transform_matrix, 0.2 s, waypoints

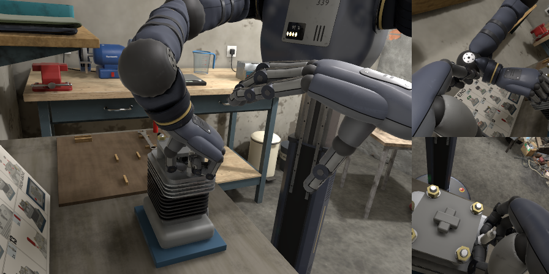R 529 7 1022, -4 -28 -96, -85 52 -12, 6, tips 17 33 107, 18 64 108, 6 43 75, -10 40 66, -22 39 60. L 593 196 1166, 3 -65 -76, -4 76 -65, 96, tips 15 12 123, 21 -106 124, 4 -107 125, -13 -107 121, -28 -103 103. Base. Camera 895 335 1286, -72 -58 -36, -65 76 7
right matrix: -0.527 -0.849 -0.040 0.529 -0.809 0.516 -0.281 0.007 0.260 -0.116 -0.959 1.022; gripper: 0.006; thumb: 0.017 0.033 0.107; index: 0.018 0.064 0.108; middle: 0.006 0.043 0.075; ring: -0.010 0.040 0.066; little: -0.022 0.039 0.060
left matrix: -0.999 -0.035 0.032 0.593 -0.048 0.762 -0.645 0.196 -0.001 -0.646 -0.763 1.166; gripper: 0.096; thumb: 0.015 0.012 0.123; index: 0.021 -0.106 0.124; middle: 0.004 -0.107 0.125; ring: -0.013 -0.107 0.121; little: -0.028 -0.103 0.103
base: 0.000 0.000 0.000

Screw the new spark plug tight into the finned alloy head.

right matrix: -0.527 -0.849 -0.041 0.529 -0.809 0.516 -0.281 0.008 0.260 -0.115 -0.959 1.022; gripper: 0.000; thumb: 0.020 0.053 0.095; index: 0.022 0.044 0.097; middle: 0.006 0.043 0.072; ring: -0.010 0.040 0.063; little: -0.021 0.039 0.058
left matrix: -0.999 -0.035 0.032 0.594 -0.048 0.763 -0.645 0.196 -0.001 -0.646 -0.763 1.166; thumb: 0.016 0.012 0.123; middle: 0.004 -0.106 0.125; little: -0.028 -0.104 0.102
base: 0.000 0.000 0.001
